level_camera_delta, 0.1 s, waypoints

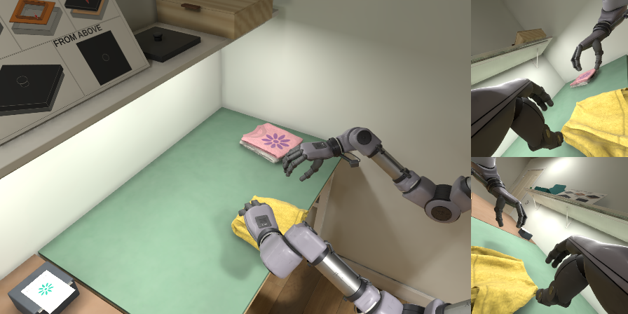R 203 791 932, -55 83 -13, -80 -56 -19, 51, tips 15 14 125, 23 80 125, 5 80 125, -14 80 122, -35 81 109. L 74 792 720, -14 83 55, 19 56 -80, 51, tips 15 -14 124, 23 -80 125, 5 -80 125, -14 -80 122, -35 -80 109. Base. Camera 938, 0 61 79, 100 -1 0

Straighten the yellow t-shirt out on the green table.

R523510488498499508499t500500499i500501500m500500500r500498500l500499500 L520510485508500501499t499500500i500501500m500500500r500500500l500501500 B500500500
